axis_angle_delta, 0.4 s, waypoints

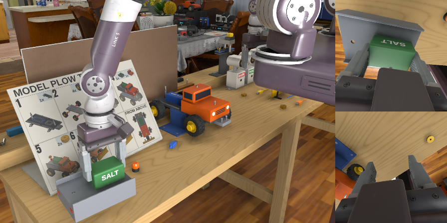R 375 -228 1000, 1 0 -100, -50 -87 -1, 67. L 299 537 908, 1 2 -100, -10 -99 -2, 79. Base. Camera -259 852 1329, 66 -63 -40, -69 -72 -2

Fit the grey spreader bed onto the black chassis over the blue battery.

right position: 0.0 0.0 0.0; rotation: 0.94 -0.34 0.02 0.1
left position: 0.3 -0.7 15.1; rotation: -0.01 0.03 -1.00 15.1; gripper: 6.9
base: 0.0 0.0 0.0
